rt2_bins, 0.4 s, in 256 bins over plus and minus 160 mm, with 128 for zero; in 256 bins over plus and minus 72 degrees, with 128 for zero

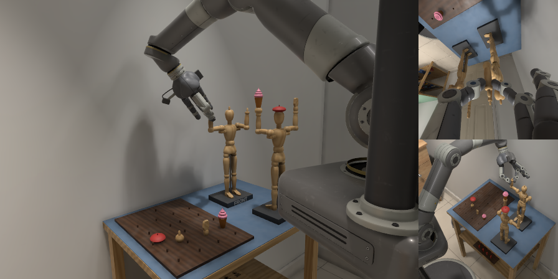R 670 96 352, -1 -60 -80, 99 -12 9, 8, tips 0 -16 176, 30 97 176, 0 15 178, -30 94 177. Camera -278 472 454, 91 -36 -19, -37 -93 -3

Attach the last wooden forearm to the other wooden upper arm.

0 130 129 128 128 128 128 255 128 128 128 128 128 128 128 128 128 128 128 128
